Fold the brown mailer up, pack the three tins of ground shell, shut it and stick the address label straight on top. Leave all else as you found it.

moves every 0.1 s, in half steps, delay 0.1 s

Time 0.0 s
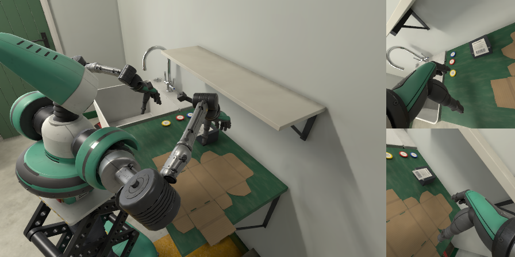C537 R523631416500600500555501583096t515488623i521606624m504606625r487607622l472604602e481597317 L453641479500600500444500417096t515512623i521394624m504394625r487393622l472396602e366605501

hold
Lm500502500
Li498500500m500519499r500511501l500502501
Li496500500m500544485r500542494l502524507
Li495500500m501556462r502564467l506554496
Li496500500m502543456r503553447l507562468
Lm502520467r502525452l504540454
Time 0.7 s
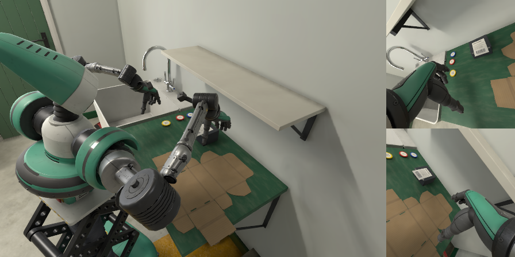C537 R523631416500600500555501583096t515488623i521606624m504606625r487607622l472604602e481597317 L453641479500600500444500417077t515512623i517394624m505446601r488448605l476435606e366605501

Lm501505486l502513464
Lm501501493r500500493
Lm500500495r500500498
Rm500498500 Ll501500498
Ri498500500m500481499r500489501l500498501
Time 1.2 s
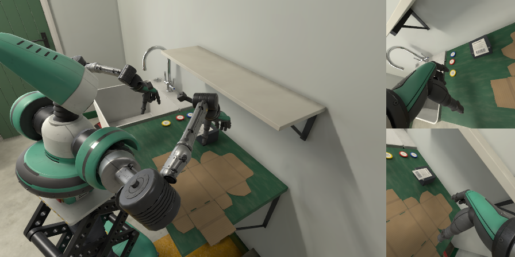C537 R523631416500600500555501583096t515488623i521606624m504606625r487607622l472604602e481597317 L453641479500600500444500417072t515512623i515395624m506457575r490460567l479461563e366605501

Ri496500500m500456485r500458494l502476507 Ll500500498
Ri495500500m502444462r502436467l506446496 Ll500500498
Rm502457456r503447447l507438468
Ri498500500m502480467r502475452l504460454 Ll500500498
Rm501495486
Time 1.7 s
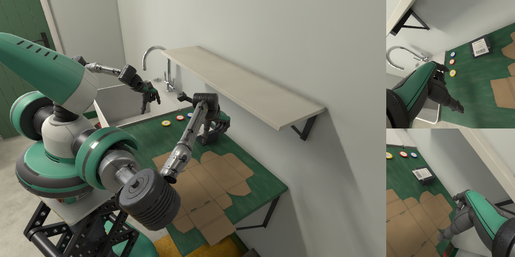C537 R523631416500600500555501583072t515488623i516604624m506546586r490540582l478542588e481597317 L453641479500600500444500417072t515512623i515395624m506457574r490460567l479461561e367605502

Rm500498493l501500485
Ri499499500m500500495r500500498l501500494 Li500503501
R500498500t500506501i499494501l501500496 L500498500t500494502i500511502
Rt500511501i500489501 Lt500489501i500516499
Rt500512501i500486499 L500496500t500489501i500514496
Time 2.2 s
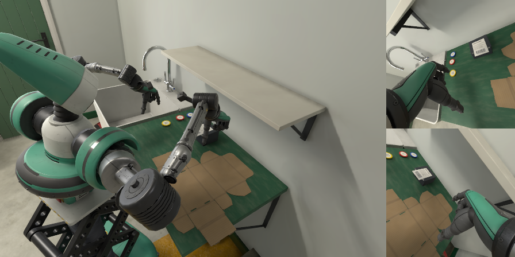C537 R523631416500600500556501583066t515491624i515601625m506543574r490540567l479539560e481597317 L453641479500600500444500417066t515510624i515402625m506457574r490460567l478461559e367605501

R500498500t500511499i500487493 Lt500489500i500511490
Rt500510494i500487486 Lt500491496i501511484
Rt500512486i501489484 Lt500489490i500505492
Rt500511484i500496492 Lt500488483i500503493
Rt500505491i501498495 Lt501490489i499500500
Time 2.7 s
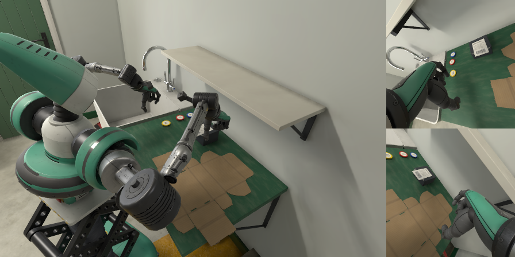C537 R523630416499600500555501583035t516511616i516579610m506543574r490540567l479539560e482597317 L453640479500600500444500417037t516491619i516420611m506457574r490460567l478461559e367604501

Ri500500499 Lt500494502i501509494m500500499r500500498l501500499
Rt500504500i501495498m500500499r500501498l500500499 Lt499502502i500502498m500500501r500500499l501500500
Rt500502497i500499499m500500501r500500499l501500500 Lt499501499i500500501m500500501
Rt500504500i500496499m500500499r500500499l500500499 L500502500t500500494i499496501m500500501r500500501
R500500500t500500498i499502500m500500501r500500501l500500501e500492498 Le498494500
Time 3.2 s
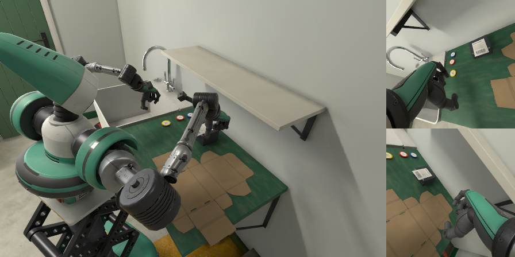C537 R523630416500600500555501583028t516516608i516576607m506543574r490540565l479539559e482597317 L453640479500600500444500417030t515485612i516423609m506457575r490460566l479461559e367604501

R500502500i500502500e501484496 Lt500499496i500500498e496490498
Re501476496 Le494484497
Ri500501500e501472496 L498502500t500500498e494482497
Re501468496 Le495480495
Re503464494 L500502500e495476495
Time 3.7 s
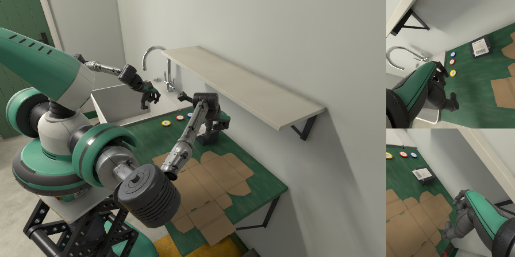C537 R523630416500600500555501583029t515516607i516578607m506543575r490540566l478539560e482593317 L453641479500600500444500417029t516484607i516422607m506457575r490460566l479461559e366602501

Re505462495 Le495474495
Re504458497 Le495470495
Re504458497 Le495472495
Re504456499 Le495472495
Re506458499 Le497472496
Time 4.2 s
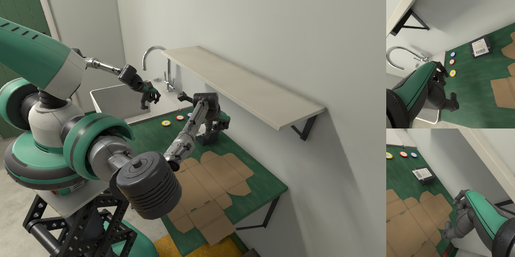C537 R523631416499600500555501583029t515516607i516578607m506543575r490540566l478539560e483583315 L453641479500600500444500417029t516484607i516422607m506457575r490460566l479461559e364595499

Re506458499 Le497470496
Re508458499 Le497470496
Re508460501 Le499472496
Re508464501 Le499474496
R500500500e506468501 Le499478496
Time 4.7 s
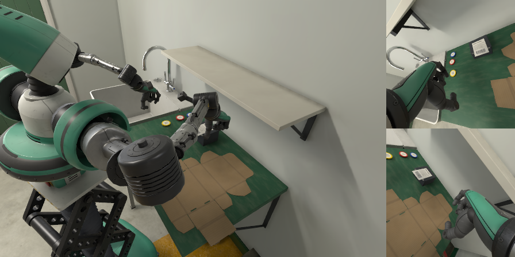C537 R523631416499600500555501583029t515516607i516578607m506543575r490540566l478539560e484573315 L453641479500600500444500417029t516484607i516422607m506457575r490460566l479461559e364587498

R500498500e506472501 L500498502e500480498
Re504478501 Le500486498
Re504484501 L500496500e500488498
Le498492500
R500496500
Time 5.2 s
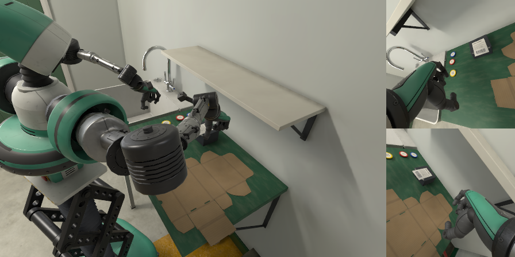C537 R523631416499600500555501583029t515516607i516578607m506543575r490540566l478539560e486566316 L453640479500600500444500417029t516484607i516422607m506457575r490460566l479461559e364582497

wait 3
R500498500
hold
Li504505503m500504501r500502503l501501503
Lm500499506r500499507l500499506
Li504505503m499497508r499499507l499500506
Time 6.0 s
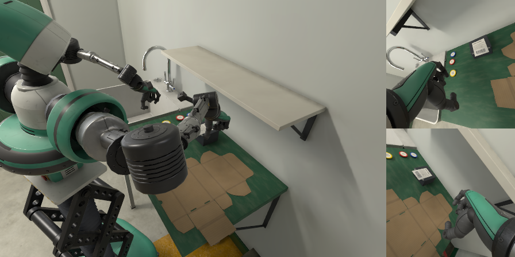C537 R523630416500600500555501583029t515516607i516578607m506543575r490540566l478539560e486566316 L453641479500600500444500417029t516484607i517423608m506457575r490460567l479461560e364582497

Li503492503m499497508r498498507l499499506
Li503489502m499496508r498498507l499499506
Li502489502m500496508r499497507l499498506
Li501489501m500495508r500497507l499498506
Li501488500m500495507r501496507l499497506
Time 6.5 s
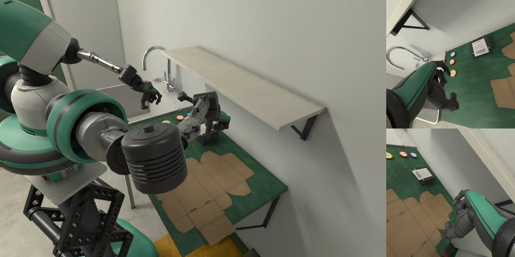C537 R523630416500600500555501583029t515516607i516578607m506543575r490540566l478539560e486566316 L453641479500600500444500417033t516484607i522417613m505453587r488458579l478460570e364582497

Li501488500m500494507r500496507l500496506
Li501488499m500494507r500495507l500496506
Li501488498m500493507r500495507l500496506
Li501488498m500493507r500494507l499495506
Li501488497m500492506r500494507l499495506
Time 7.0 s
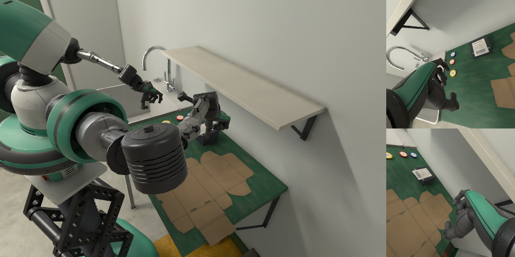C537 R523630416500600500555501583029t515516607i516578607m506543575r490540566l478539560e486566316 L453640479500600500444500417047t516484607i524399613m505445599r488452590l477455579e364582497

Ri502498502m500496499r500496500l502497500 Li501489496m500492506r500493506l499494505
Ri504495503m500498504r500500505l501500505 Li500490497m500491506r500492506l499494505
Rm500502508r499501507l501501506 Li500493498m500491505r500492506l500493505
Ri503498503m499503508r499501507l499501506 Li500496499m500490505r499492505l500493504
Ri503511502m499503508r499502507l499501506 Li500496500m500490504r499491505l500492504
